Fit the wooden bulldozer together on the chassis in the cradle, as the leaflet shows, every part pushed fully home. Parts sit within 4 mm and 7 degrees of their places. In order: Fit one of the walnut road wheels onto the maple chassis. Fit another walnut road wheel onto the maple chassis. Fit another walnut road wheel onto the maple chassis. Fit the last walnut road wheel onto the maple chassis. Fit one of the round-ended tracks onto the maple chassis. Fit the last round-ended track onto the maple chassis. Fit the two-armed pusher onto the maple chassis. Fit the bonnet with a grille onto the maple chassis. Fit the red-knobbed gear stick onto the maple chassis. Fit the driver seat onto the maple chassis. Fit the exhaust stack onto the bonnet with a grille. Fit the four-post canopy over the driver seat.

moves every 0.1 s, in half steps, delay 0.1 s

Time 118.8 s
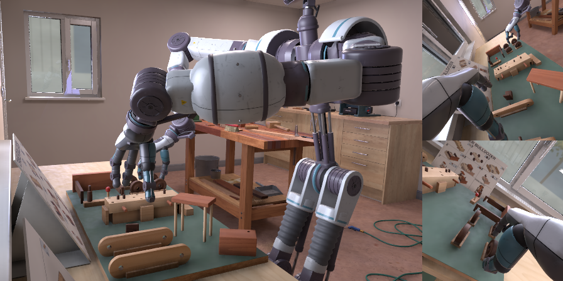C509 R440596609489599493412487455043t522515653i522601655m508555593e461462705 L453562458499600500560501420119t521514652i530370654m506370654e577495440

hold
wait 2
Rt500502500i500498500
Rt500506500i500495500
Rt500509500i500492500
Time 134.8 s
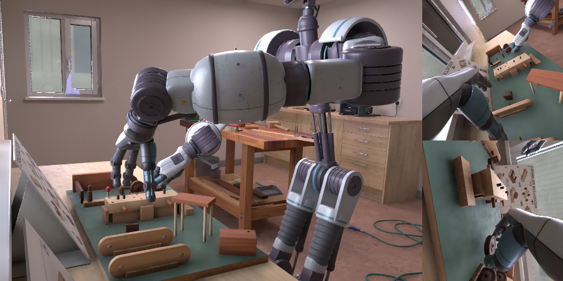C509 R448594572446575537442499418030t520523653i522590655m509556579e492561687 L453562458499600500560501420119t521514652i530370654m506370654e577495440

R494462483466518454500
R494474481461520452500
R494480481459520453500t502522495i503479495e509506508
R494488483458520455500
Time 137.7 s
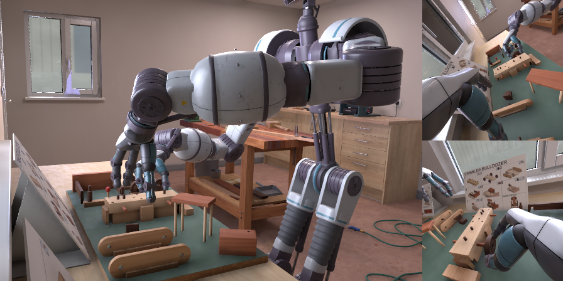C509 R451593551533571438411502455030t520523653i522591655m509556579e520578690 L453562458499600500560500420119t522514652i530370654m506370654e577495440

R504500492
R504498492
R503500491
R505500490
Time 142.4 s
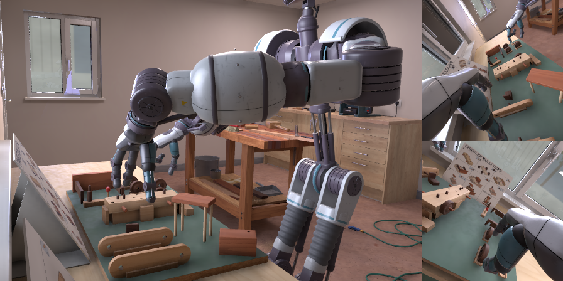C509 R450584591488599493412486455043t521515653i522601655m509554593e501545720 L453562458499600500560500420119t521514652i530370654m506370654e577495440

Re462448513
Re463448510
Re465452508
Re468454504
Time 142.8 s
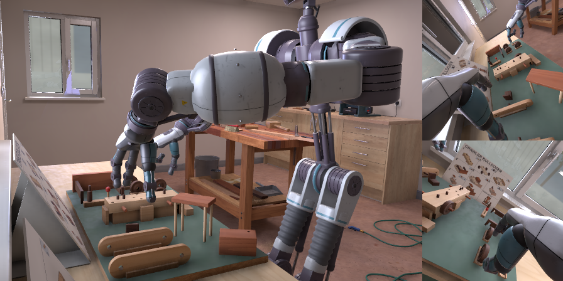C509 R450584591488599493412486455043t521515653i522601655m509554593e493535722 L453562458499600500560500420119t522514652i530370654m506370654e577495440

Re470456504
Re471454501
R500500500e473458501
Re475460500
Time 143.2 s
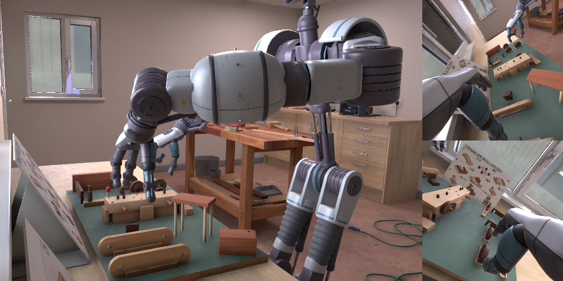C509 R450584591488599493412486455043t521515653i522601655m509554593e488528723 L453562458499600500560500420119t521514652i530370654m506370654e577495440

Re474462498
Re478464499
hold
hold
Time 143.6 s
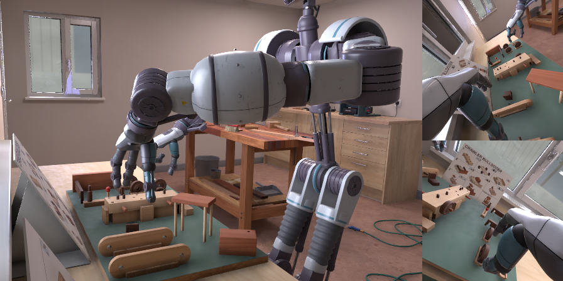C509 R450584591488599493412486455043t521515653i522601655m509554593e483520722 L453563458499600500560500420119t522514652i530370654m506370654e577495440

R501502502500500500500
R500500500
hold
hold
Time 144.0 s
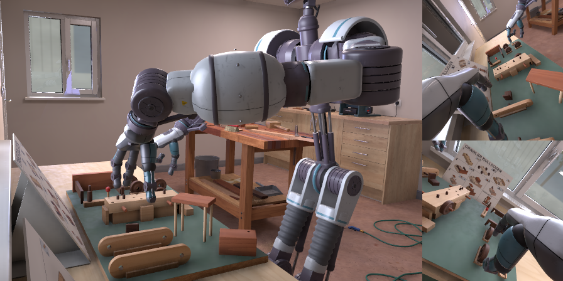C509 R450584591488599493412486455043t521515653i522601655m509554593e483519722 L453562458499600500560500420119t521514652i530370654m506370654e577495441

R498516501
R497538503498498501500
R497550503
R498548501e503514497
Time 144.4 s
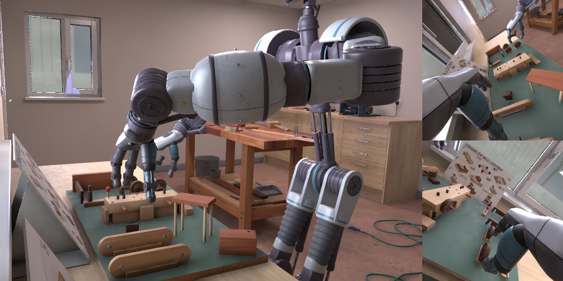C509 R450589592488599492412486455043t521515653i522601655m509554593e484521723 L453563458499600500560500420119t521514652i530370654m506370654e577495441

R497538499
R497530499
R497516499
R500506500
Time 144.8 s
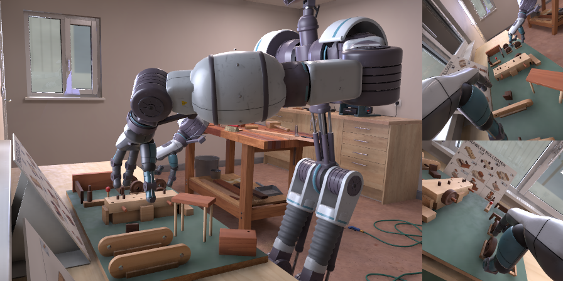C509 R449596591488599492412486455043t521515653i522601655m509554593e484523722 L453562458499600500560500420119t521514652i530370654m506370654e577495440

hold
hold
Rt501501500i500499500
R500502500t501505500i500496500
Rt500508500i500492500
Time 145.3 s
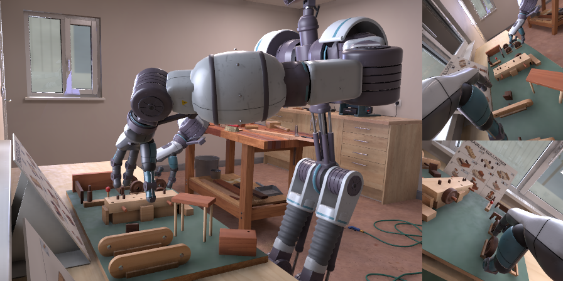C509 R449597591488599492412485455042t521515653i522601655m509554593e484524721 L453562458499600500560500420119t521514652i530370654m506370654e577495440

Rt500510500i500494500
Rt500509499i501491499m500500499
Rt500498500i500499500m500500501
Rt501506499i501491499m500500499
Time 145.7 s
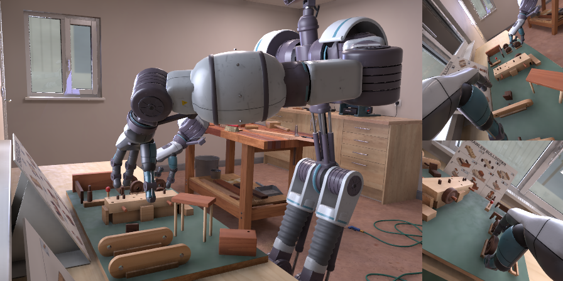C509 R449597591488599492412485455031t521523653i522594655m509554592e485524721 L453562458499600500560500420119t522514652i530370654m506370654e577495440

Rt502522496i503477495m500500497
Rt503537490i505464489
R500496500t503539489i506463489m500500496
R500480500t503540489i506463489m500500496
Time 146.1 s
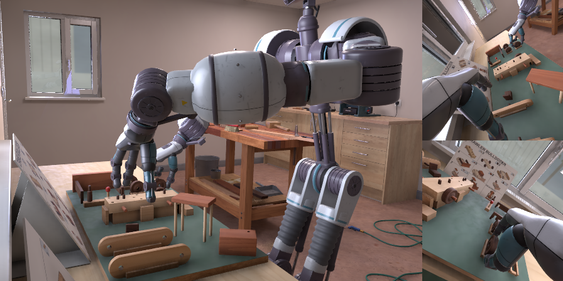C509 R449597591488599492412485455029t522524653i522591654m509554590e484524721 L453562458499600500560500420119t521514652i530370654m506370654e577495440

R497460497t503537489i506464489m500500496
R489444478501500497500t503534491i505467491m500500496
R479436454t502528493i504473493m500500496
R466448429503500495500t502523495i503477495m500500496e453510435
